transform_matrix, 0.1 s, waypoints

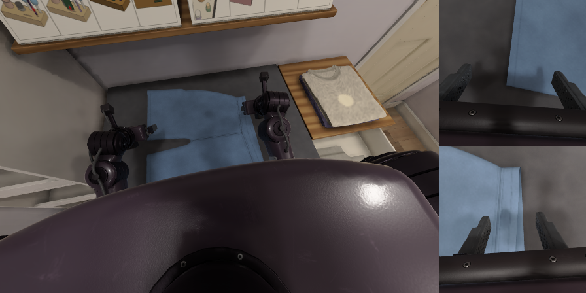R 475 -220 249, 57 -1 -82, 1 -100 1, 61. L 456 236 254, 64 0 -77, 0 -100 0, 110. Base. Camera 111 -10 775, 38 -8 -92, -20 -98 0
right matrix: 0.819 0.005 0.574 0.475 0.011 -1.000 -0.007 -0.220 0.574 0.012 -0.819 0.249; gripper: 0.061
left matrix: 0.770 0.001 0.638 0.456 0.003 -1.000 -0.002 0.236 0.638 0.004 -0.770 0.254; gripper: 0.110
base: 0.000 0.000 0.000

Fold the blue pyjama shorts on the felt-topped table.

right matrix: 0.819 0.005 0.574 0.474 0.012 -1.000 -0.008 -0.220 0.574 0.013 -0.819 0.249
left matrix: 0.770 0.001 0.639 0.456 0.002 -1.000 -0.001 0.235 0.639 0.002 -0.770 0.255
base: 0.016 0.019 0.000
